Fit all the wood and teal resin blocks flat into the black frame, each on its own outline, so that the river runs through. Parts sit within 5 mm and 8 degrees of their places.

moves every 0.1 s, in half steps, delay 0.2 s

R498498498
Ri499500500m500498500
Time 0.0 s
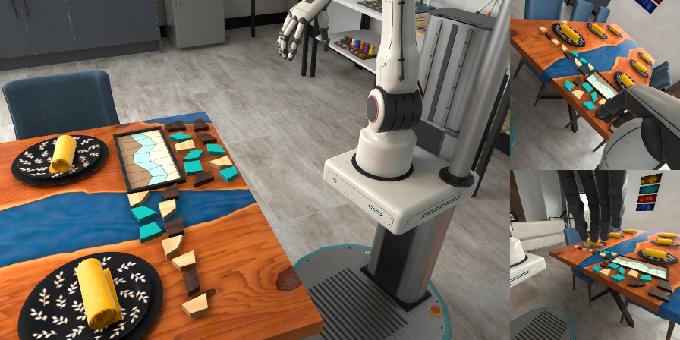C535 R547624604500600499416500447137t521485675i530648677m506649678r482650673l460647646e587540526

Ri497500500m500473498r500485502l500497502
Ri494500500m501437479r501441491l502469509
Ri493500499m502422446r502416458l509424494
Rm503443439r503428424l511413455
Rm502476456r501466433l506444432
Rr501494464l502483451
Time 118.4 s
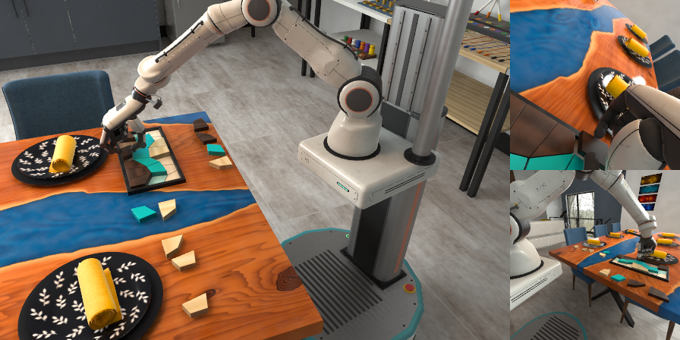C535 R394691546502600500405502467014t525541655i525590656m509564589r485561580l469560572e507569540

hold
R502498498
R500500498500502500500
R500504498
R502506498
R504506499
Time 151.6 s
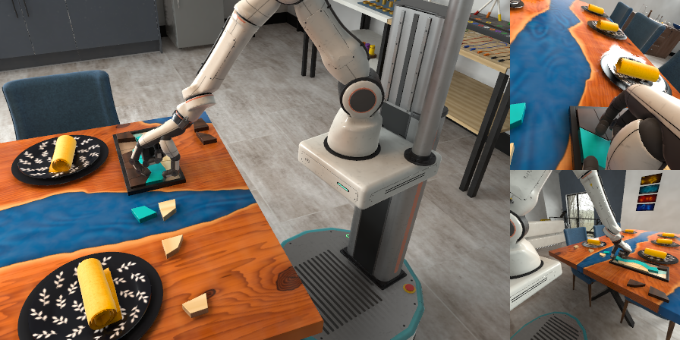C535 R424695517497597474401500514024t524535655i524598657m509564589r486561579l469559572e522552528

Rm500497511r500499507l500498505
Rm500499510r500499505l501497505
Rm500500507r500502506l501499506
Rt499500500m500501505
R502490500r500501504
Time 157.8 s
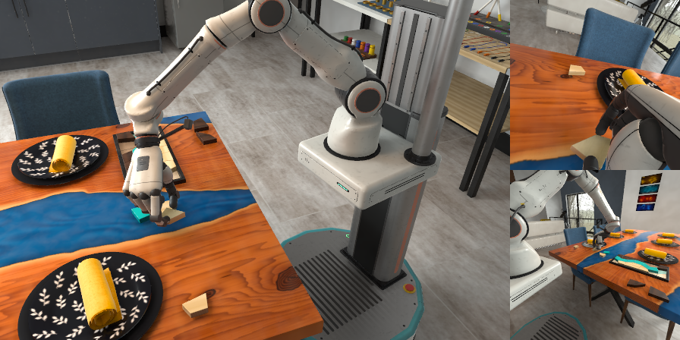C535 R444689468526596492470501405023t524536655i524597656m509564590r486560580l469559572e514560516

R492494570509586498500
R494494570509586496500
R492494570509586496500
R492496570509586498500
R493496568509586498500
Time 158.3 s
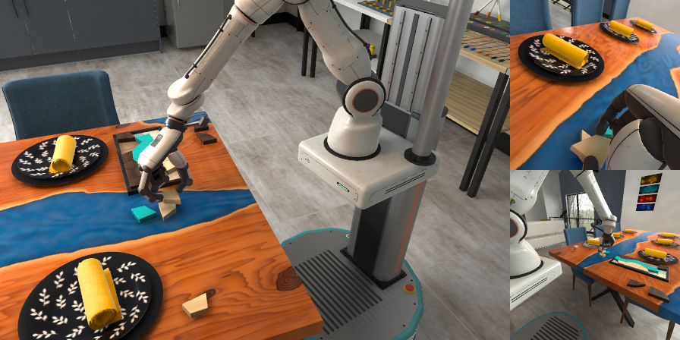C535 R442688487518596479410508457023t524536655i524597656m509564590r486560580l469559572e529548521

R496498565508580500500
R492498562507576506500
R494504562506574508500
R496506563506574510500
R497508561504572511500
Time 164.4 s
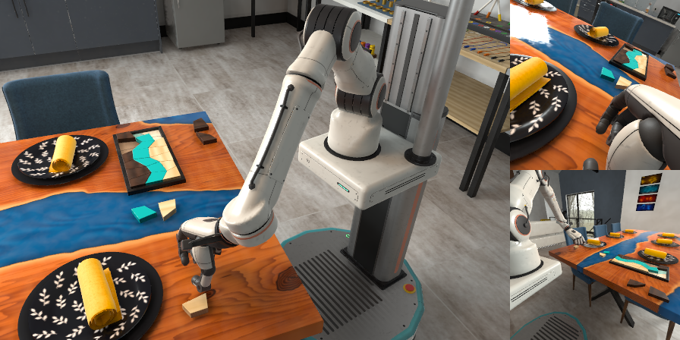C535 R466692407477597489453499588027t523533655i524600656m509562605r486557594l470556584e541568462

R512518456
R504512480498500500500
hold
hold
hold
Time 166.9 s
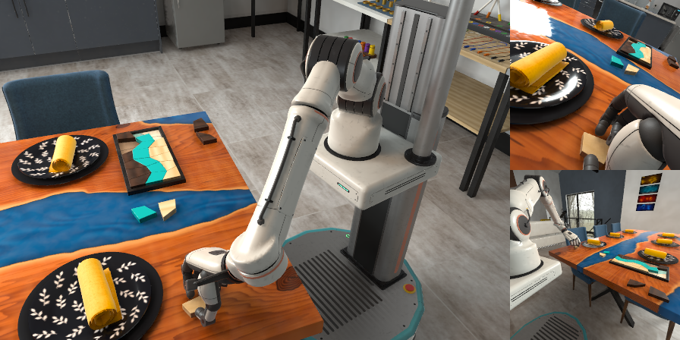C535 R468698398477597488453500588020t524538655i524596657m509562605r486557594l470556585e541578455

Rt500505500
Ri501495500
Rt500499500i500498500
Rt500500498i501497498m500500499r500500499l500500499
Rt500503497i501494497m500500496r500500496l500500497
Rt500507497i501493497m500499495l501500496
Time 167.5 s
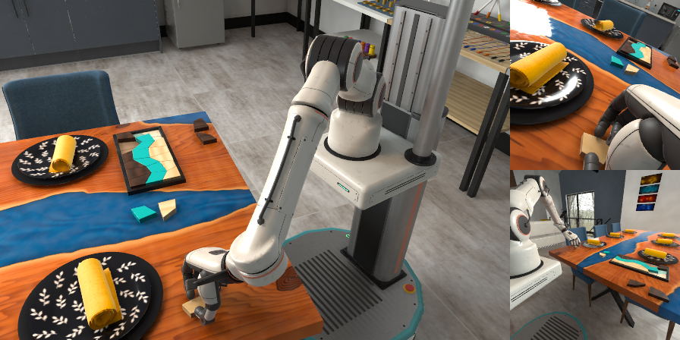C535 R468698398477597488453500588015t524540655i525591657m509562605r486557593l470556584e541578455

Rm500500495r500500496l501501496
R502494502t501508498i501493498m500500495r500500496l501501496
R502490502i501492497m500500496r500500496
R500484502m500500496r500501496l500501497
R500474502m500500496r500501496l500501497
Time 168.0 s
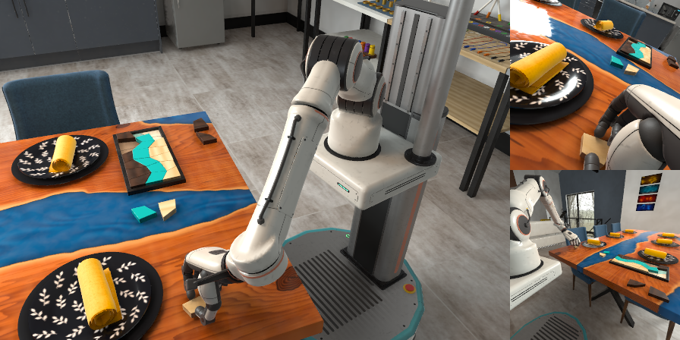C535 R468697398477597488453500588015t524540655i524591657m509561597r486557587l470557579e541577455

R498468508
R496468520500496500500m500500496r499501496l500501497
R489472539500490500500
R481480567500484500500m500501497r499501497l500501497
R473488590500480500500
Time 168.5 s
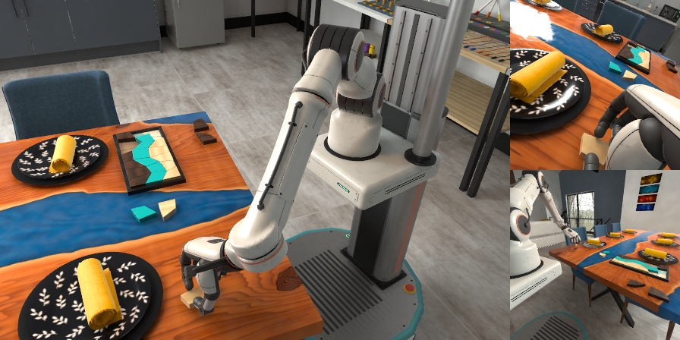C535 R467690402478597487450500587015t525540655i524591657m509562592r486558582l469558574e542570459

R467492611500474500500m500502498r500502499
R464494621500470502500
R464496623502468500500
R464496625502470500500r499502499
R462496625500470498500
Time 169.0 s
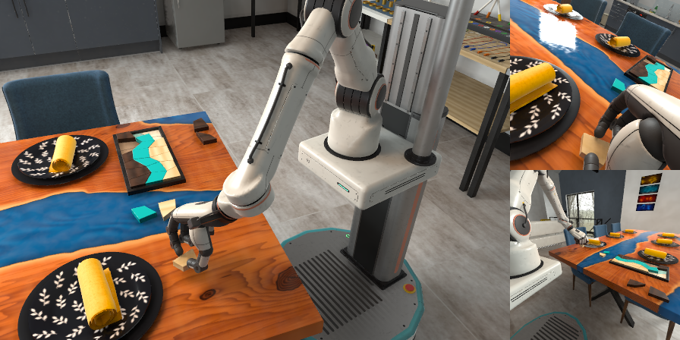C535 R457689434483597481427501569016t525540655i524591657m509564589r486560580l469559572e541554479

R462496625501470496500
R461494627503470497500
R461494627503472497500
R462494625503474497500
R462496623503474497500
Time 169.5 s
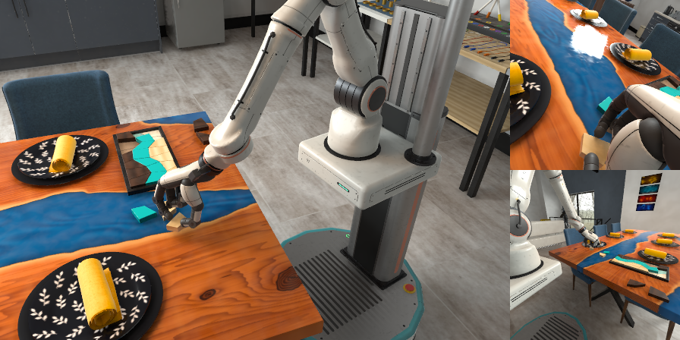C535 R449688463493597478412504547016t525540655i524591657m509564589r485561579l469559572e540545501

R462496623501476496500
R462494625501478496500
R460494622498480498500
R462496625498478500500
R462496625497476503500
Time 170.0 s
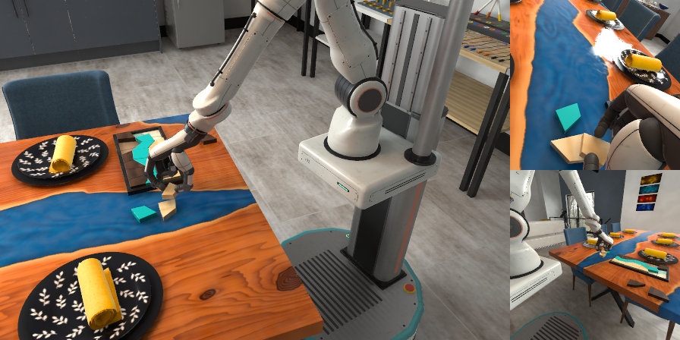C535 R439688496503597476404509526016t525540655i524591657m509564589r485561579l469559572e536544517

R462496623497476505500
R463496619499474506500
R464498621501470506500
R464500621498468508500
R465500619498468508500
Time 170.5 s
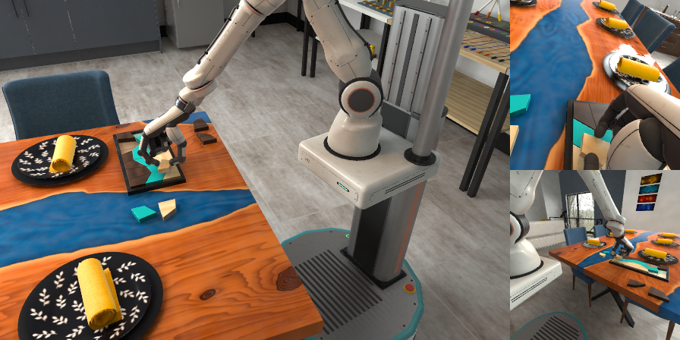C535 R429688529506597475400506499016t525540655i524591657m509564589r485561579l469559572e527550534

R463500617498470508500
R463500619499470506500
R465500619499470504500
R468500614500472502500
R473502601500476502500
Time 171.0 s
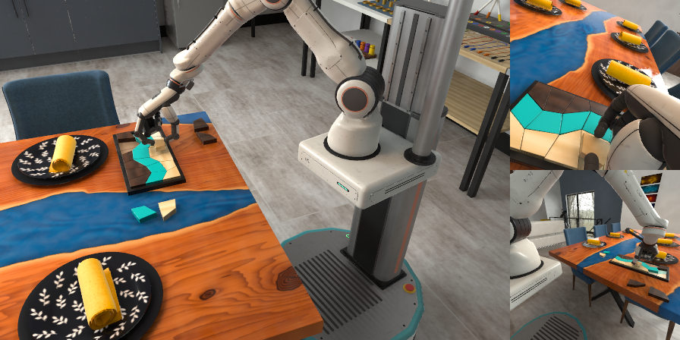C535 R419689562509596475405501469016t525540655i524591657m509564589r485561579l469559572e516565554

R478504581502480502500
R484508554502488500500
R489508530502494500500
hold
hold
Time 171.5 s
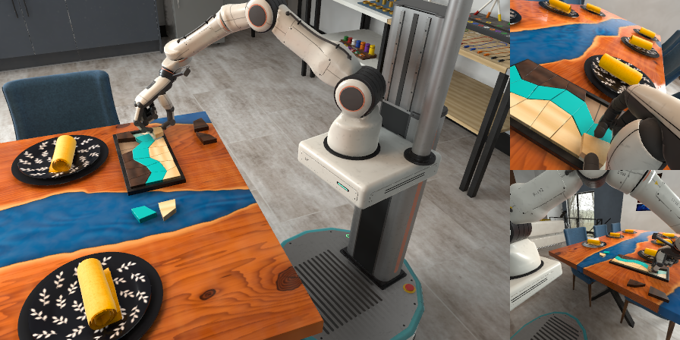C535 R413691581513596477412500453016t525540655i524591657m509564589r485561579l469559572e509583566

R502496498
hold
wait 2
R501498496
hold
hold
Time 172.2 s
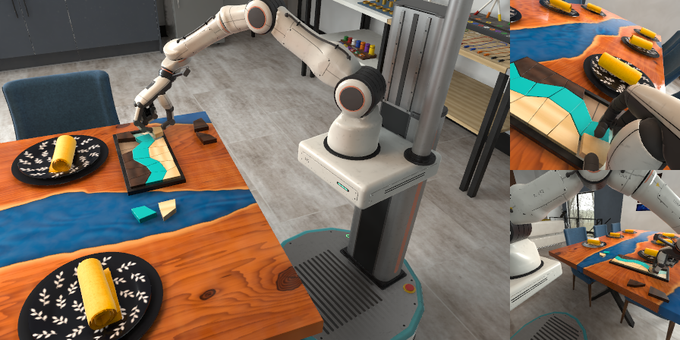C535 R413691581512597477411500454016t525540655i524591657m509564589r485561579l469559572e509582566

hold
R500498498
R501500496500498500500
R501502496
R500506498
R500508498
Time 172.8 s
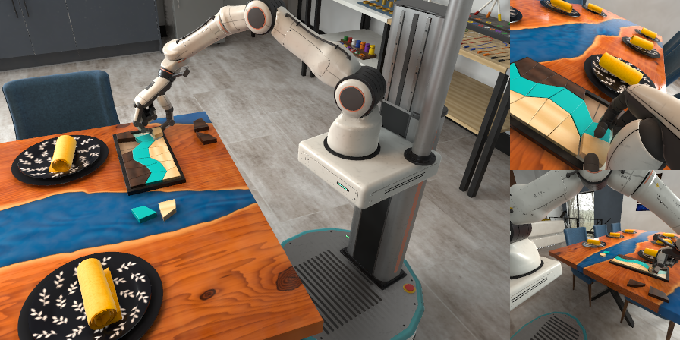C535 R413692581512597477412500453016t525540655i524591657m509564589r485561579l469559572e509583565

R501508496
R501504496
R501502496
R500502498
R502504498
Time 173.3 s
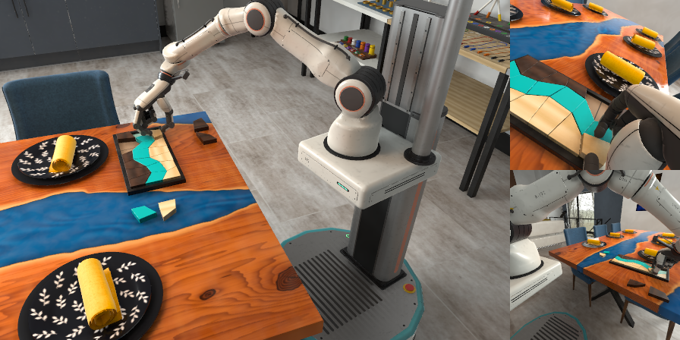C535 R412694580512597477412500453016t525540655i524591657m509564589r485561579l469559572e508584565

R502504498
R502504498
R502502500
R502500500
hold
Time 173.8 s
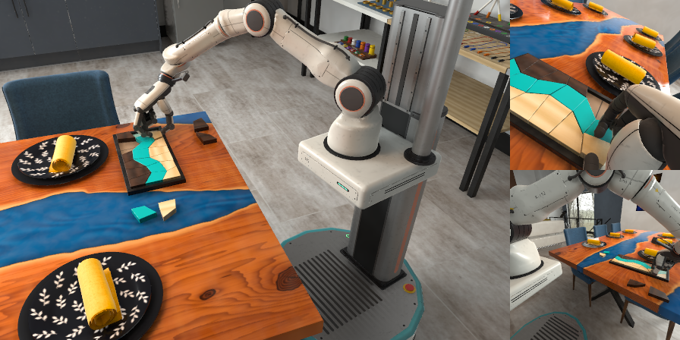C535 R412695580512597477412500453016t525540655i524591657m509564589r485561579l469559572e508585566

R502498498
hold
Rt500506498i501495498
Rt500502499i500498499
Rt500499500i500501500l500500501
Rt500498500i500502500l500500501
Rt500497500i500503500l501500500
Rt499495500i499506500m500499505r500498503l501498503
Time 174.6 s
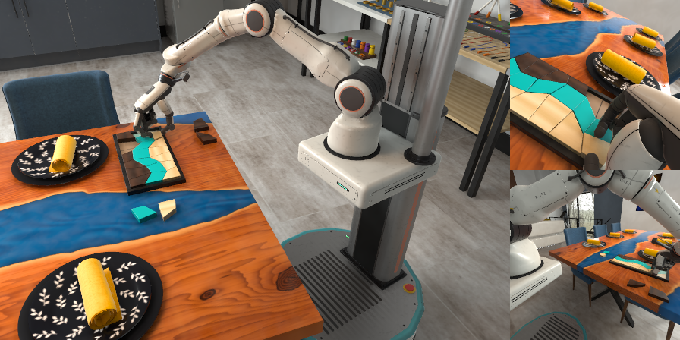C535 R413696580512597477412500453017t525539655i524592657m509564589r485561580l468559573e508585566

Rt499497500m500499508r501497505l501498505
Rm500499508r500497509
Rm500500509r500500506l501498508
Rm500500508r500499504l501499506
R502496498m500500507r500500503l501499505
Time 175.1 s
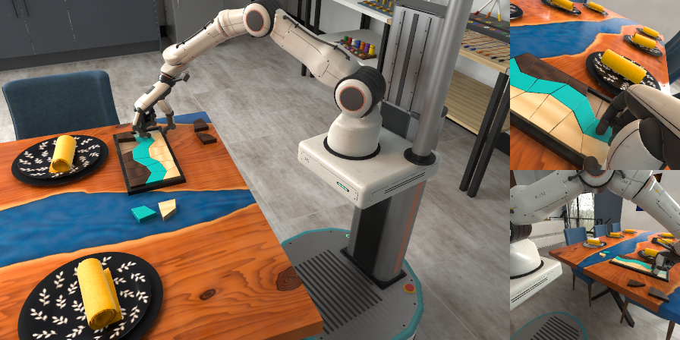C535 R413696580512597477412500453024t524535655i524598657m509562598r486558588l469556579e508585566

R502488498r500500503
R504480499r500500503l501500502
R512478501r500500503
R529482500r500499502
R551488501500496500500
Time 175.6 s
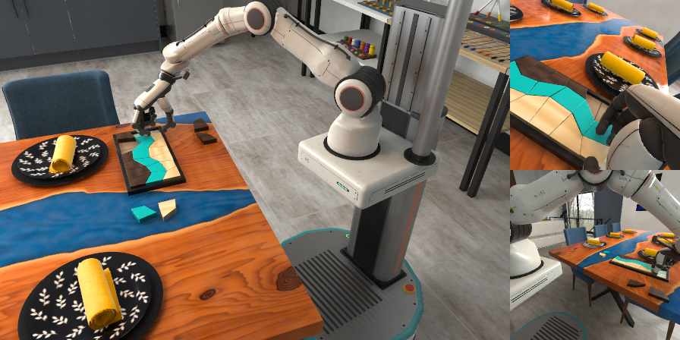C535 R414692580512597478412500453024t524535655i524598657m509562605r486558593l470555585e509582565

R571492504500494500500
R589496504498494498500
R600498504498492498500
R603502505498492498500
R604504503500494498500
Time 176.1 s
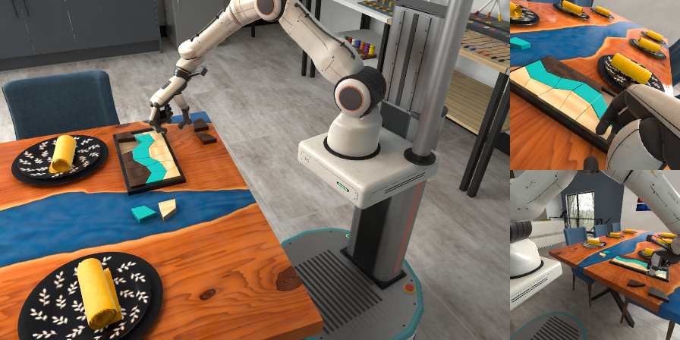C535 R436691581513597478414500448024t524535655i524598657m509562605r486557593l470555585e518570565

R594506503500494498500
R580508502500494498500
R555516502498494498500
R531518501
R514512501
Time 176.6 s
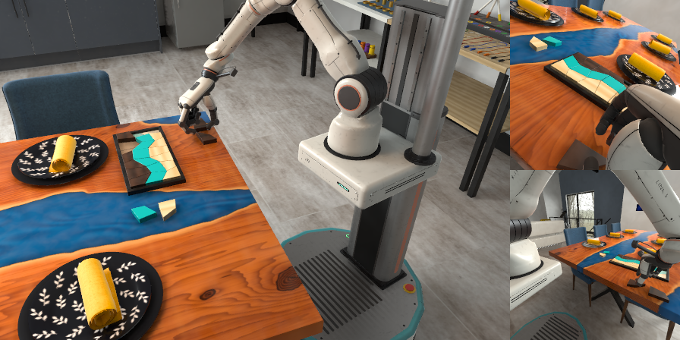C535 R455693582513597479417499445024t524535655i524598657m509562605r486557593l470555585e528563566

hold
hold
hold
R500504498
R498508498
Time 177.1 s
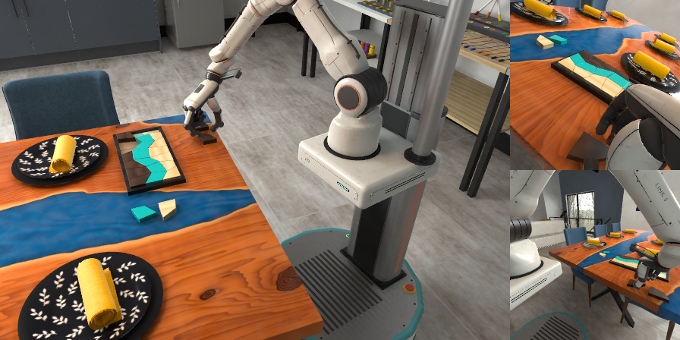C535 R457695582515597478417500444024t524535655i524598657m509562605r486557593l470555585e528563567

R498510498
R500510498
R502508498
hold
hold
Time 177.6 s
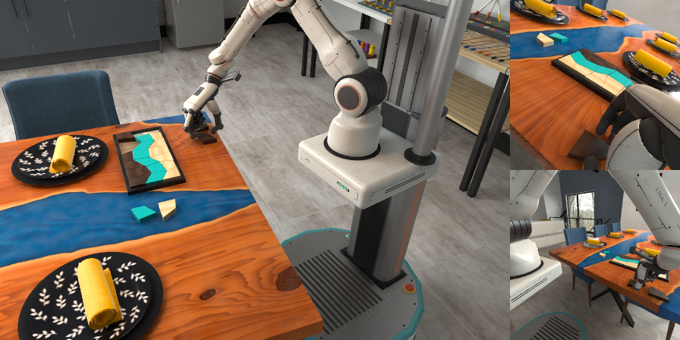C535 R457698582515596478417500444024t524535655i524598657m509562605r486557593l470555585e527565568

hold
Rt501506500i501494500
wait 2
Rt499498499i500499499
Rt500501499i501496498m500500499r500500499l500500499
Rt500504498i501493497m500499495r500500496l501500496
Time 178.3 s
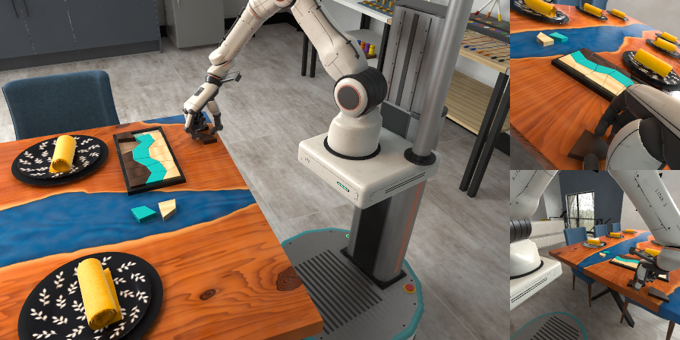C535 R457697582515597478417500444018t524539655i524594657m509562605r486557593l470555585e527565568

Rt501507498i501493497
Rm500500495r500500496l501501496
R500496498t501509497i501492497m500500495r500500496l501501496
R500490498r500501496
R500482498m500500496r500501496l500501497
